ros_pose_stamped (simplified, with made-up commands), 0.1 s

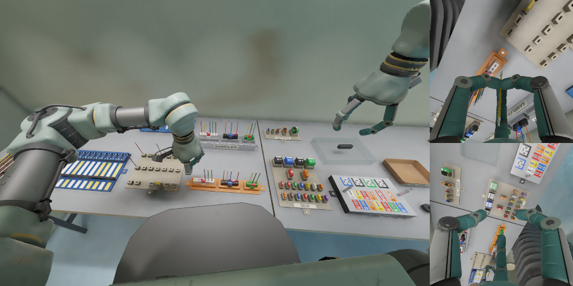R 395 -427 288, 0 0 -100, -93 36 0, 58, tips 0 -37 146, 32 19 147, -32 18 147. L 406 53 119, 1 1 -100, 52 85 1, 0, tips 0 6 132, 7 -4 132, -6 -3 132. Base. Camera 104 -9 572, 67 -6 -74, -9 -100 0
right_pose: {position: {x: 0.3952, y: -0.4271, z: 0.2882}, orientation: {x: 0.564, y: -0.826, z: 0.001, w: 0.002}}
right_gripper: {position: 0.0580}
right_thumb: {thumb_x: 0.0000, thumb_y: -0.0371, thumb_z: 0.1464}
right_index: {index_x: 0.0323, index_y: 0.0189, index_z: 0.1467}
right_middle: {middle_x: -0.0315, middle_y: 0.0184, middle_z: 0.1466}
left_pose: {position: {x: 0.4063, y: 0.0526, z: 0.1187}, orientation: {x: 0.269, y: 0.963, z: 0.003, w: 0.002}}
left_gripper: {position: 0.0000}
left_thumb: {thumb_x: 0.0000, thumb_y: 0.0057, thumb_z: 0.1316}
left_index: {index_x: 0.0066, index_y: -0.0040, index_z: 0.1321}
left_middle: {middle_x: -0.0063, middle_y: -0.0030, middle_z: 0.1322}
base: {forward: 0.0000, left: 0.0000, turn_left: 0.000}

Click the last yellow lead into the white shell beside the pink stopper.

right_pose: {position: {x: 0.3952, y: -0.4270, z: 0.2882}, orientation: {x: 0.564, y: -0.826, z: 0.001, w: 0.002}}
right_thumb: {thumb_x: 0.0000, thumb_y: -0.0372, thumb_z: 0.1463}
right_index: {index_x: 0.0321, index_y: 0.0188, index_z: 0.1467}
right_middle: {middle_x: -0.0314, middle_y: 0.0178, middle_z: 0.1461}
left_pose: {position: {x: 0.3925, y: 0.0307, z: 0.0971}, orientation: {x: 0.269, y: 0.963, z: 0.001, w: 0.001}}
left_gripper: {position: 0.0208}
left_thumb: {thumb_x: 0.0000, thumb_y: -0.0121, thumb_z: 0.1146}
left_index: {index_x: -0.0183, index_y: 0.0104, index_z: 0.1020}
left_middle: {middle_x: 0.0197, middle_y: 0.0111, middle_z: 0.1024}
base: {forward: 0.0000, left: -0.0001, turn_left: 0.000}
